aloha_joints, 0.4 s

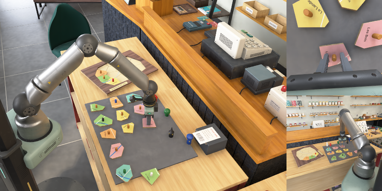R joints 32 48 -21 92 22 45 -2, 430 -414 29, 0 0 -100, 87 49 0, 30. Torso joints 505. Base. Camera -535 -923 1134, 66 37 -65, 50 -87 1
[0.564, 0.833, -0.362, 1.604, 0.382, 0.777, -0.039, 0.28, 0.505, 0.000, 0.000, 0.000]

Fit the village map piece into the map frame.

[0.563, 0.833, -0.362, 1.603, 0.382, 0.778, -0.038, 0.00, 0.505, 0.000, 0.000, 0.000]
